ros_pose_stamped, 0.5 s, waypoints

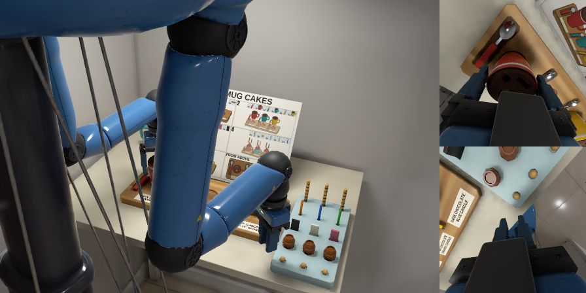R 322 -236 87, 2 -1 -100, -50 -87 0, 22. L 426 198 84, 0 0 -100, 74 -68 0, 94. Base. Camera -432 -582 843, 72 47 -51, 56 -83 3
right_pose: {position: {x: 0.3217, y: -0.2360, z: 0.0873}, orientation: {x: 0.966, y: -0.258, z: 0.011, w: 0.002}}
right_gripper: {position: 0.0222}
left_pose: {position: {x: 0.4256, y: 0.1984, z: 0.0844}, orientation: {x: 0.915, y: 0.402, z: 0.000, w: 0.001}}
left_gripper: {position: 0.0938}
base: {forward: 0.0000, left: 0.0000, turn_left: 0.000}

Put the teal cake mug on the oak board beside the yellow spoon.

right_pose: {position: {x: 0.3215, y: -0.2360, z: 0.0875}, orientation: {x: 0.966, y: -0.258, z: 0.012, w: 0.003}}
left_pose: {position: {x: 0.4352, y: 0.2079, z: 0.1296}, orientation: {x: 0.930, y: 0.367, z: 0.003, w: -0.002}}
base: {forward: -0.0001, left: 0.0000, turn_left: -0.001}
